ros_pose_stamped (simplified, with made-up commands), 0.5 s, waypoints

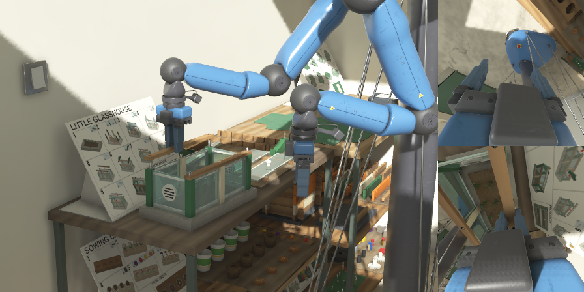R 570 17 178, 0 -1 -100, 86 -51 0, 19. L 211 251 156, 0 0 -100, 0 -100 0, 94. Base. Camera 301 1918 734, 7 -96 -28, -100 -7 1
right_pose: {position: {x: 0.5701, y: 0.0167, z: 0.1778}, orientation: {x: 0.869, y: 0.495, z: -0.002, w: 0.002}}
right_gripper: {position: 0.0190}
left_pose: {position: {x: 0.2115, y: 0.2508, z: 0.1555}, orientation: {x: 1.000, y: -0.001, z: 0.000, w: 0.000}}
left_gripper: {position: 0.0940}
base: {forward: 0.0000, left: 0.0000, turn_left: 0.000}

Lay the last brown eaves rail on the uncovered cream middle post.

right_pose: {position: {x: 0.5691, y: 0.0171, z: 0.1709}, orientation: {x: 0.871, y: 0.492, z: -0.002, w: 0.002}}
right_gripper: {position: 0.0000}
left_pose: {position: {x: 0.2115, y: 0.2513, z: 0.1554}, orientation: {x: 1.000, y: -0.001, z: 0.000, w: 0.000}}
base: {forward: 0.0001, left: -0.0001, turn_left: 0.000}
